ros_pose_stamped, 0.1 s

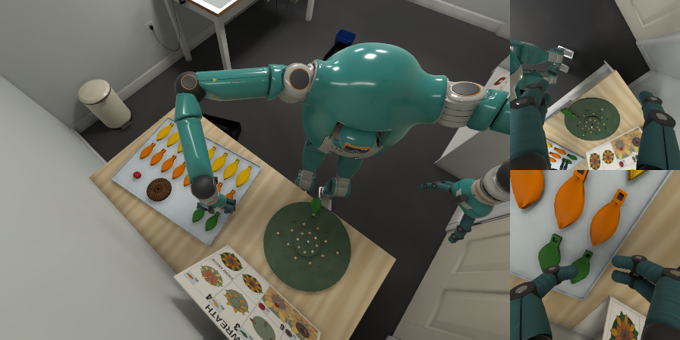R 442 -432 841, 0 0 -100, -23 97 0, 43, tips 0 -31 129, 12 29 130, -12 30 131. L 359 224 1059, 0 1 -100, 93 36 0, 126, tips 0 75 145, 12 -74 147, -12 -74 147. Base. Camera 640 -198 1711, -40 -14 -90, -24 97 -5
right_pose: {position: {x: 0.4425, y: -0.4318, z: 0.8415}, orientation: {x: 0.116, y: -0.993, z: -0.001, w: 0.000}}
right_gripper: {position: 0.0430}
right_thumb: {thumb_x: 0.0000, thumb_y: -0.0307, thumb_z: 0.1293}
right_index: {index_x: 0.0115, index_y: 0.0293, index_z: 0.1302}
right_middle: {middle_x: -0.0115, middle_y: 0.0296, middle_z: 0.1307}
left_pose: {position: {x: 0.3586, y: 0.2236, z: 1.0591}, orientation: {x: -0.563, y: -0.826, z: -0.003, w: 0.004}}
left_gripper: {position: 0.1261}
left_thumb: {thumb_x: 0.0000, thumb_y: 0.0751, thumb_z: 0.1454}
left_index: {index_x: 0.0115, index_y: -0.0741, index_z: 0.1465}
left_middle: {middle_x: -0.0115, middle_y: -0.0741, middle_z: 0.1465}
base: {forward: 0.0000, left: 0.0000, turn_left: 0.000}

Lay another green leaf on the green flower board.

right_pose: {position: {x: 0.4576, y: -0.4825, z: 0.8315}, orientation: {x: -0.089, y: -0.996, z: 0.003, w: -0.001}}
right_gripper: {position: 0.0431}
right_thumb: {thumb_x: 0.0000, thumb_y: -0.0298, thumb_z: 0.1293}
right_index: {index_x: 0.0115, index_y: 0.0295, index_z: 0.1302}
right_middle: {middle_x: -0.0115, middle_y: 0.0291, middle_z: 0.1306}
left_pose: {position: {x: 0.3587, y: 0.2234, z: 1.0586}, orientation: {x: -0.564, y: -0.826, z: -0.003, w: 0.004}}
